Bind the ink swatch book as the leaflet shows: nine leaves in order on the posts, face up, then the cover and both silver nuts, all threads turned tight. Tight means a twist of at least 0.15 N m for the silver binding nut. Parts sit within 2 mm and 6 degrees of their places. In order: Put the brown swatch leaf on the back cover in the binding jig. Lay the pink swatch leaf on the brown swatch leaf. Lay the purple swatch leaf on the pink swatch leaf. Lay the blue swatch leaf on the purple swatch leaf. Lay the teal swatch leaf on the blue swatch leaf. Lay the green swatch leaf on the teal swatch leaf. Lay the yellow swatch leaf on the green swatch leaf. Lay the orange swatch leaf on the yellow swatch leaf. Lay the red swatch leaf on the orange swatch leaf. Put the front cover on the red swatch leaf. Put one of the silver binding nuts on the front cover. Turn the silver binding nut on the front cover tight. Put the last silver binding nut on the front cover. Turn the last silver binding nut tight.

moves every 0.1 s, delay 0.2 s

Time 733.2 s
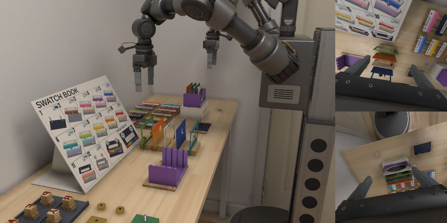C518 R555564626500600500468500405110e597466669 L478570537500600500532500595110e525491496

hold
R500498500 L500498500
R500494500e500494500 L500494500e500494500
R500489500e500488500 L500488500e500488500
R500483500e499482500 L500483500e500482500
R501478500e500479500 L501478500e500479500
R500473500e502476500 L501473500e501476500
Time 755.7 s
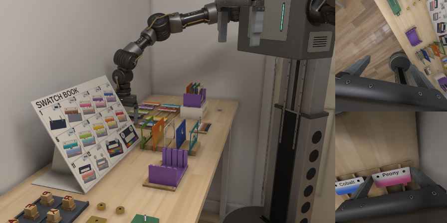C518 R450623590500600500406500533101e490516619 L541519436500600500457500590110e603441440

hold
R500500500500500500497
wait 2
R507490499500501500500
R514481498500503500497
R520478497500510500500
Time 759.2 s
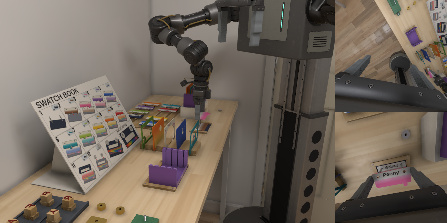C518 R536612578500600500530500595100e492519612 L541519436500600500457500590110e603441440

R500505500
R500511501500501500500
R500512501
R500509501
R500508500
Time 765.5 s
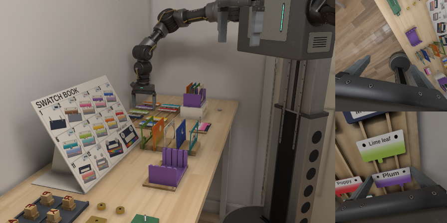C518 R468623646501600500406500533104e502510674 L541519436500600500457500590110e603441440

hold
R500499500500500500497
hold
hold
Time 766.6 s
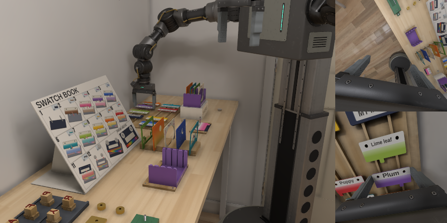C518 R469621645500600500406500534100e502509674 L541519436500600500457500590110e603441440

R515482473500519500500
R516485470500520500500
R518487470500519500500
R519487470500519499500e493497489
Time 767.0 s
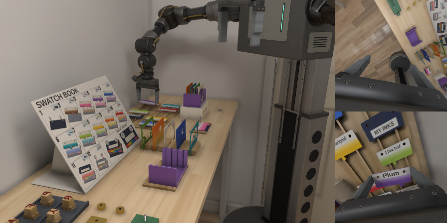C518 R475612635500600500416500554100e502506675 L541519436500600500456500590110e603441440

R520488469500519499500e492495488
R521489469500519500500
R523490468500520500500
R524491468500520500500
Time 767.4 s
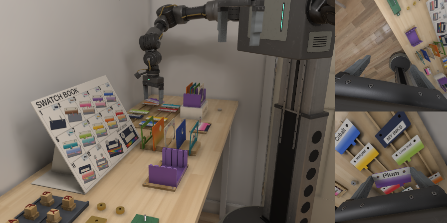C518 R483607622500600500433500574100e500505672 L541520436500600500457500590110e603441440

R525492468500519500500
R526493468500519499500
R528494468500520499500
R530496468500520500500e488503468
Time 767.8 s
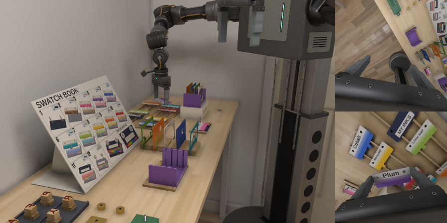C518 R493604610500600500456500590100e497505664 L541519436500600500456500590110e603441440

R532497468500520500500
R533499469500519500500
R535501470500519500500
R538504470500520499500e491502449
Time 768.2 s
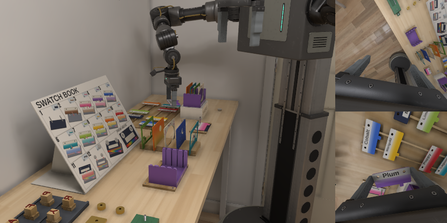C518 R504602598500600500479500598100e492507652 L541519436500600500457500590110e603442440

R539507471500520499500e493503446
R539510473500519500500e497511447
R539514476500518500500
R536516480500516500500
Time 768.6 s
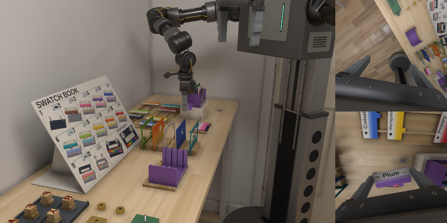C518 R522604585500600500510500600100e489509632 L541519436500600500457500590110e603441440

R527516487500512500500
R517513493500507500500
R507508497
hold
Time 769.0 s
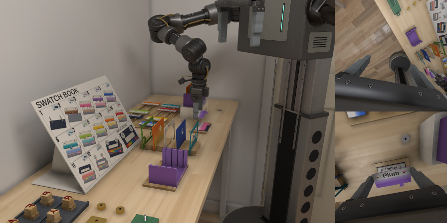C518 R535611578500600500529500596100e491518615 L541520436500600500457500590110e603441440

hold
hold
hold
R500505500
R500510500500501500500
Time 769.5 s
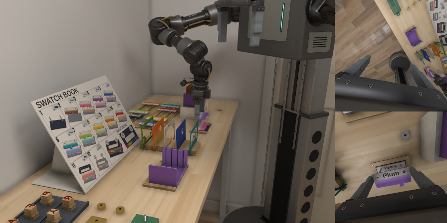C518 R536612578500600500530500595100e492520613 L541519436500600500457500590110e603441440

R500512500
R500510500
R500509500
R501508500
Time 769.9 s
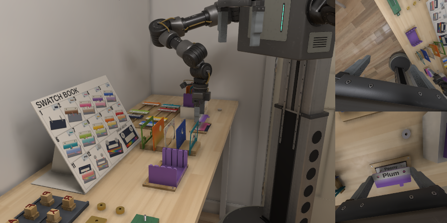C518 R536615578500600500531500595100e492523614 L541519436500600500456500590110e603441440

R501510500
R500511501
R500512501
R500511501
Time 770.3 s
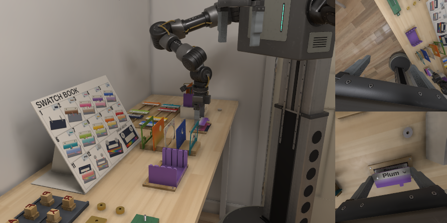C518 R536619578500600500531500595100e493526614 L541519436500600500456500590110e603441440

R500508500
R500504500500500500510
hold
R500500500
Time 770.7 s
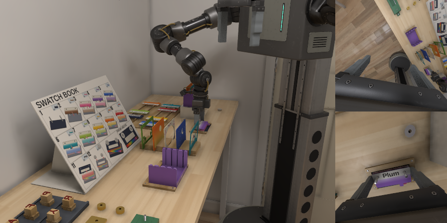C518 R536623578500600500531500595100e494529615 L541519436500600500457500590110e603441440

hold
hold
hold
R498487500500498500500
R495474501500495500500
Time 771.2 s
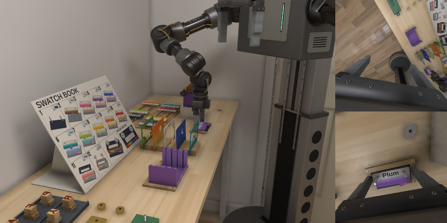C518 R536624578500600500531500595110e494529615 L541520436500600500457500590110e603441440

R488464501500489500500e488464502
R482463503500484500500e489462508
R474469503500481500500
R469479504500480500500
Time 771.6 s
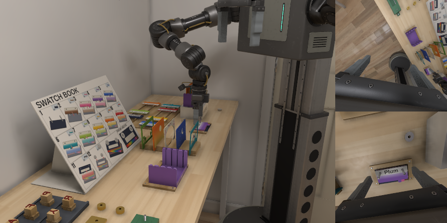C518 R534615578500600500524500597110e492522616 L541519436500600500457500590110e603441440

R466489504500480500500
R466495503500480500500
R467499503500479500500
R468501502500479500500
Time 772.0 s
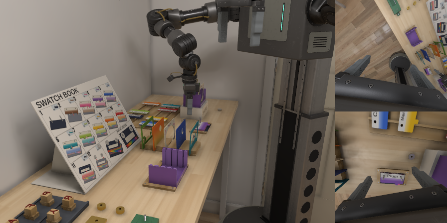C518 R522605579500600500496500600110e489511623 L541519436500600500457500590110e603441440

R470502502500480500500
R471502502500480500500
R472502501500479500500e499491505
R472502500500479500500
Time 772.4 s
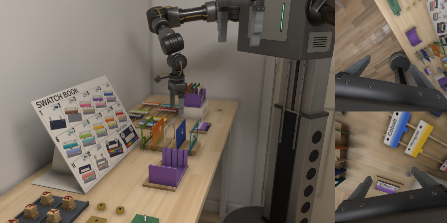C518 R510605580500600500471500596110e489508630 L541519436500600500457500590110e603441440

R474502500500480500500
R475503500500480500500
R476504500499480501500
R476506499499479501500
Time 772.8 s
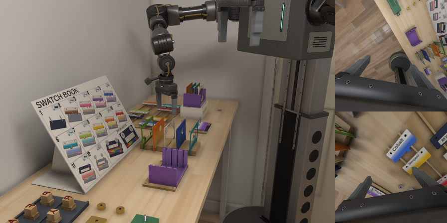C518 R497606580501600500442500581110e488505631 L541519436500600500457500590110e603441440

R478508500500479500500
R480510500500479500500
R483512501500480500500
R484514501500481500500
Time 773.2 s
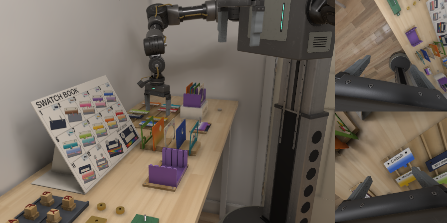C518 R488608579500600500423500564110e488505630 L541519436500600500457500590110e603441440

R488515501500484500500
R492514501500488501500
R496509501
hold
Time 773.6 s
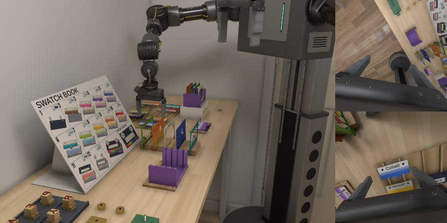C518 R481613579501600500408500540110e488507627 L541520436500600500457500590110e603441440

R500500500
hold
hold
R499507499
R499514499
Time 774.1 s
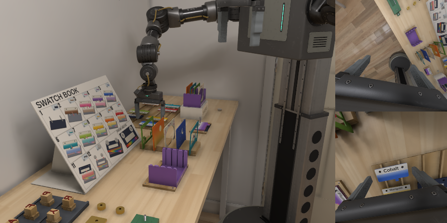C518 R480617580500600500406500533110e489509626 L541519436500600500457500590110e603441440

R499516499
R500513500
R500507500
R501503500
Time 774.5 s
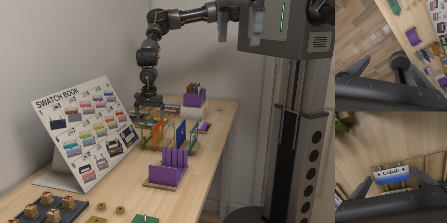C518 R479621579500600500406500533110e489512625 L541519436500600500457500590110e603441440

R500501500
R500501500500500500497
R500500500
hold
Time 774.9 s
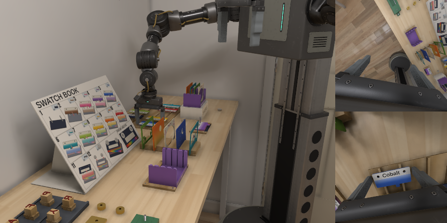C518 R479623579500600500406500533110e489513624 L541519436500600500457500590110e603441440

R500499500500500500497
hold
R500500500500500500497
hold
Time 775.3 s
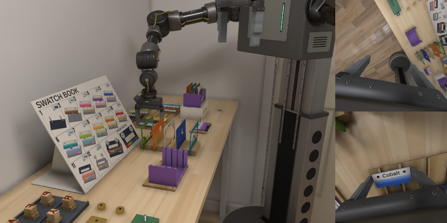C518 R479623579500600500406500533104e489513624 L541520436500600500457500590110e603441440

R500500500500500500497
hold
R500500501500500500497
hold
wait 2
